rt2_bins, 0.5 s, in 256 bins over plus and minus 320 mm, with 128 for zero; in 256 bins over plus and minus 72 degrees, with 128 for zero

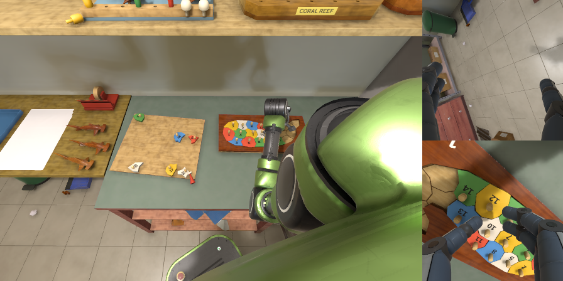R 394 -569 83, 0 0 -100, -18 98 0, 26, tips 0 -23 146, 12 21 146, -12 21 147. L 189 526 2, 59 14 -80, -72 -36 -60, 126, tips 0 75 145, 12 -74 147, -12 -74 147. Base. Head -32 56. Camera 92 -39 819, 47 -30 -83, -53 -85 0

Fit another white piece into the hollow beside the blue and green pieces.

0 137 182 129 127 128 156 202 128 128 128 128 128 128 128 128 128 128 128 128 128 128 128 0 128 128 128 128 128 128 128 128 128 128 128 128 128 128
